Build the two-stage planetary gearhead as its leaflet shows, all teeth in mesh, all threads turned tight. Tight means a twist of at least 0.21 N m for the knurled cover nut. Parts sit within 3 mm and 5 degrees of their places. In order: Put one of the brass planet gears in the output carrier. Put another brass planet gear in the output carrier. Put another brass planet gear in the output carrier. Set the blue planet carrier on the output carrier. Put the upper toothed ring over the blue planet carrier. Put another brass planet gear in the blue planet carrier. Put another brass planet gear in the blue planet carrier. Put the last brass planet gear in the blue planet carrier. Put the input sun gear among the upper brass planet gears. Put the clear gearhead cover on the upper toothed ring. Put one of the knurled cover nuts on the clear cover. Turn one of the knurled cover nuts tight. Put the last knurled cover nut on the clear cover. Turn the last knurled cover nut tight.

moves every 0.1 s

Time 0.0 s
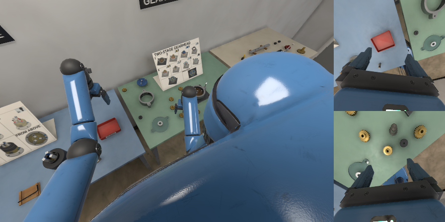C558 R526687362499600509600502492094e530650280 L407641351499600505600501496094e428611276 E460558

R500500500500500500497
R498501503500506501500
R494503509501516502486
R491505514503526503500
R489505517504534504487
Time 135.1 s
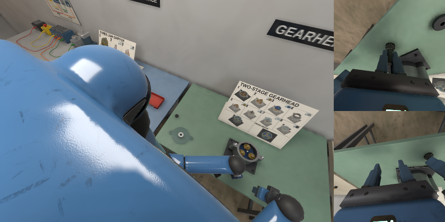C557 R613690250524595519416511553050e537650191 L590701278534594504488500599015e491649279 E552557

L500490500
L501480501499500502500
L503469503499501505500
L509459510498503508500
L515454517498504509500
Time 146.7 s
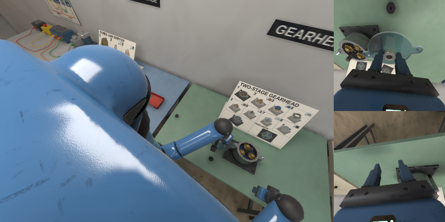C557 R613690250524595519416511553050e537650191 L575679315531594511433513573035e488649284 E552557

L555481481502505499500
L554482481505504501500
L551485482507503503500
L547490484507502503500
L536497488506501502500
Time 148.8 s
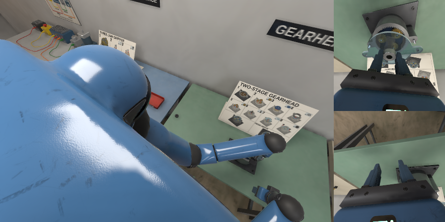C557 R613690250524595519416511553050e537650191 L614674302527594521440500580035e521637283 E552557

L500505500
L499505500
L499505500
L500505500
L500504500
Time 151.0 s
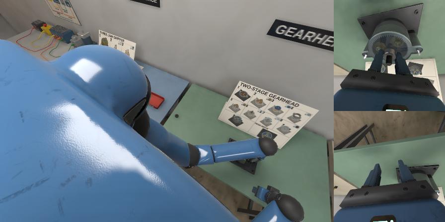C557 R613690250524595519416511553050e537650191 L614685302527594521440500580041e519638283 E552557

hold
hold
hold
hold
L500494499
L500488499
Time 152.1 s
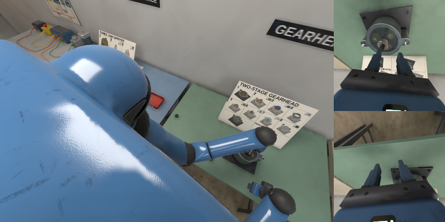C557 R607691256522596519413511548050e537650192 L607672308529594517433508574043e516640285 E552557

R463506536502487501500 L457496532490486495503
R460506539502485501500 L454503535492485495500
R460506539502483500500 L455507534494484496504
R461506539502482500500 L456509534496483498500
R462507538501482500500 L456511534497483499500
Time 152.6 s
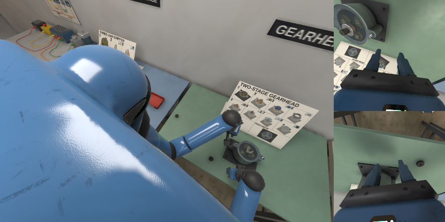C557 R586695277515595527403510520050e539650192 L582675326532594514415521549047e497647288 E552557

R462508537498483501500 L456513534498483500500
R462509536493484502500 L455514534498482500500
R466510530486485504500 L455515534499481500500
R471510523482488506500 L456516534499482500503
R479508516484492506500 L457516534499482500500
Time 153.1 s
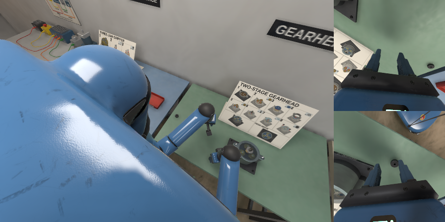C557 R568700293504600508400504492050e545649209 L558683345527594520404524517047e483650286 E552557

R486506510489494505500 L457517533499482501500
R492505505494496503500 L456518531498483502500
R496504502497498501500 L456517531496483503500
L456518530492483506500
L456520529489484508500
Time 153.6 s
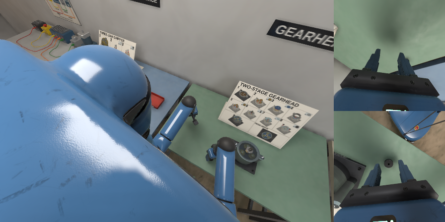C557 R565703296500600499401500487050e546647219 L536692361516597519403519486050e480650287 E552557

L459520527488486509500
L462519524488488509500
L470515519490490507500
L480511513493493504500
L488507508497496503500
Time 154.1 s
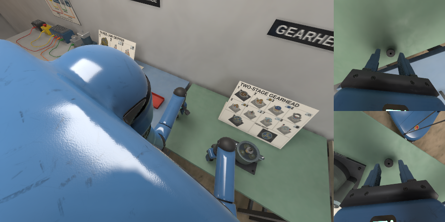C557 R565703295500600500401500487050e546647218 L518702372502600501407502464050e483648299 E552557

L494504504499498502500
L498501501
L499500500
hold
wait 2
R501508500500500500488
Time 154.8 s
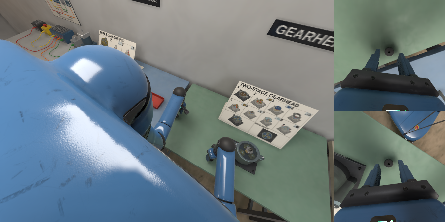C557 R565703296500600500401500487050e546647218 L516703374500600500407500462050e484647301 E552557

R501516500
R501516500
R501510500
R500505500
hold
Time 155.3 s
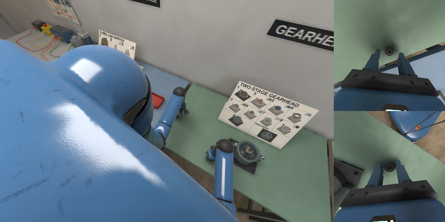C557 R565709296500600500401500487038e546647218 L516703373500600500407500462050e484647301 E552557

hold
R500499500500500500480
hold
R500500500
hold
hold
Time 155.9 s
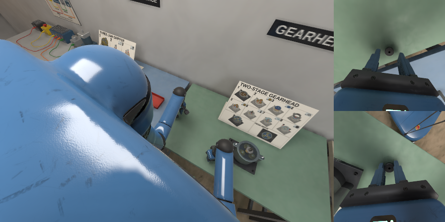C557 R565709296500600500401500487027e546647219 L516703374500600500407500462050e484647301 E552557

hold
R500496499
R501491500501499500500
R508485501504495499500
R517479501508489497500
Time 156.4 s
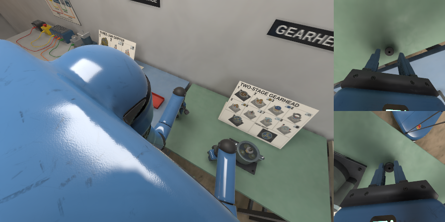C557 R568704296501600504402502481027e546647217 L516703373500600500407500462050e484647300 E552557

R525474502513484494500
R531471502516480491500
R534470502514478488500
R536470501510477486500
R537471500504476487500
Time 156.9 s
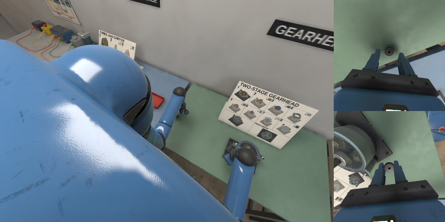C557 R586688297513595530420527447027e546649208 L516703374500600500407500462050e484647301 E552557

R538472499499475488500
R538473499496474488500
R539474498494474488500
R540476498494474488500
R541478497493474490500
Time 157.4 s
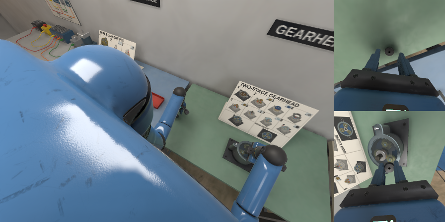C557 R607674296518594529462534414027e554647215 L516703373500600500407500462050e484647300 E552557

R540482496489475494500
R539488495485476498500
R537498495482476504500
R533507494481478508500
R523514495485483508500
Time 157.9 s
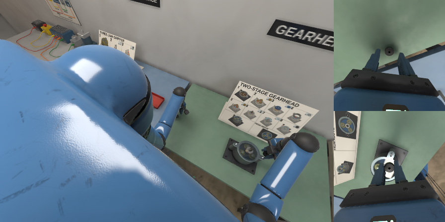C557 R626672293506599509500509400027e572636230 L516703373500600500407500462050e484647301 E552557

R513518496491488506500
R505515497496493503500
R501510499499497500500
hold
R499501500500499500500
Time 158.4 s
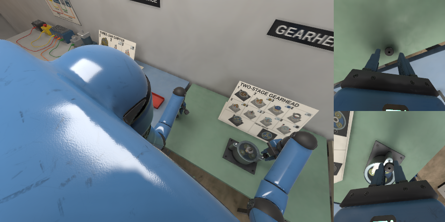C557 R630679292500600500513500401027e577633234 L516703374500600500407500462050e484647301 E552557

hold
hold
hold
hold
hold
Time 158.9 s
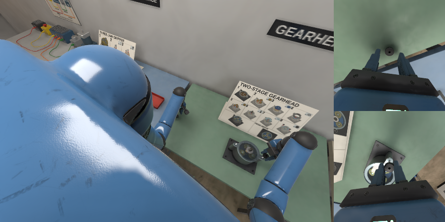C557 R630679292500600500513500401027e576633234 L516703374500600500407500462050e484647301 E552557

hold
hold
R500502500
R500505500
R500506500
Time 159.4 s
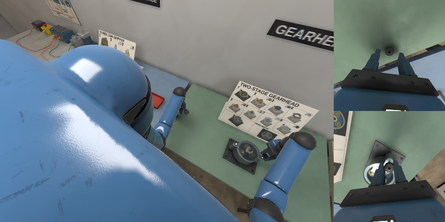C557 R630680292500600500513500401027e576633234 L516703374500600500407500462050e484647301 E552557

R500505500
R500504500
R500505499
R500505499
R500505500
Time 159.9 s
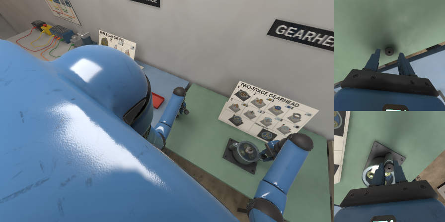C557 R630684292500600500513500401027e576633233 L516703374500600500407500462050e484647301 E552557

R500504500
hold
hold
R500502500500525500500
R500502500500549500500
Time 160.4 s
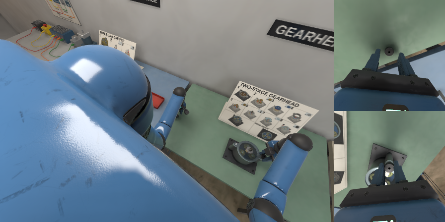C557 R630684292500600500488500401027e576633234 L516703374500600500407500462050e484647301 E552557

R500501500500556500500
R499501500500557500500
R499501500500558500500
R499501500500558501500
R500501500500558501500
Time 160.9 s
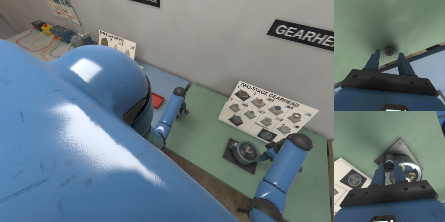C557 R630684292500600500411500454027e576633233 L516703374500600500407500462050e484647301 E552557

R500501500500558500500
R500501500500557500500
R500501500500557501500
R500501500500558500500
R500501500500558500500
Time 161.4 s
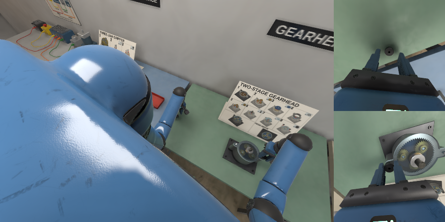C557 R630684292500600500418500558027e576633233 L516703374500600500407500462050e484647301 E552557

R500501500500558500500
R500501500500558500500
R500501500500557500500
R500501500500557500500
R500501500500558500500
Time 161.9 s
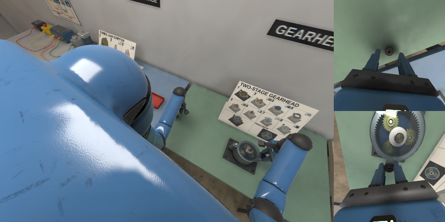C557 R630684292500600500523500597027e576633234 L516703374500600500407500462050e484647301 E552557

R500501500500558500500
R500501500500558500500
R500501500500558500500
R500501500500557500500
R500501500500557500500
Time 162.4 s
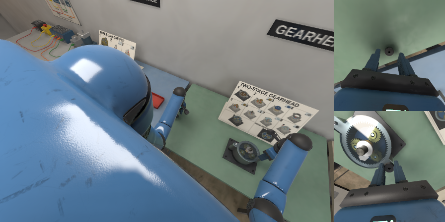C557 R630684292500600500597500525027e576633234 L516703374500600500407500462050e484647301 E552557

R500501499500558500500
R500501499500555500510
R500501499500540500507
R500501500500523500500
R500500500500511500500
